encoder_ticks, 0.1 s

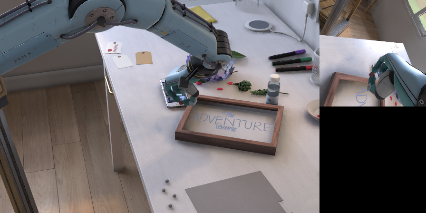R joints -33 58 31 80 12 58 -133, 543 499 59, 3 20 -98, -100 9 -1, 4, tips 17 34 106, 19 60 107, 6 45 62, -10 42 56, -22 42 51. Torso joints 563. Camera 1141 -563 842, -45 71 -55, 85 52 -2
1671,2712,2402,2955,2184,2706,539,4,17,34,106,19,60,107,6,45,62,-10,42,56,-22,42,51,563

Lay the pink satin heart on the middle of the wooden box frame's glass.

1730,2772,2437,2870,2210,2657,476,0,18,37,104,19,56,106,6,45,62,-10,42,56,-21,41,52,563
